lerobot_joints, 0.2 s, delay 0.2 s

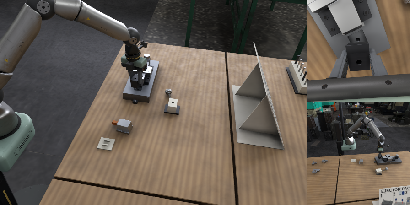R joints 38 39 -19 86 14 51 -42, 419 -473 950, 5 -10 -99, -31 -95 8, 36. Torso joints 508. Base. Camera -638 -711 1713, 76 10 -64, 18 -98 5
{"j1.pos": 37.8, "j2.pos": 38.7, "j3.pos": -19.3, "j4.pos": 86.0, "j5.pos": 13.7, "j6.pos": 51.4, "j7.pos": -42.5, "grip.pos": 33, "t1.pos": 508.3, "forward.pos": 0.0, "left.pos": 0.0, "turn_left.pos": 0.0}

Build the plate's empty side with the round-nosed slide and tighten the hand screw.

{"j1.pos": 42.5, "j2.pos": 40.7, "j3.pos": -13.0, "j4.pos": 83.9, "j5.pos": 12.6, "j6.pos": 49.8, "j7.pos": -59.9, "grip.pos": 23, "t1.pos": 508.5, "forward.pos": -0.1, "left.pos": 0.0, "turn_left.pos": 0.0}
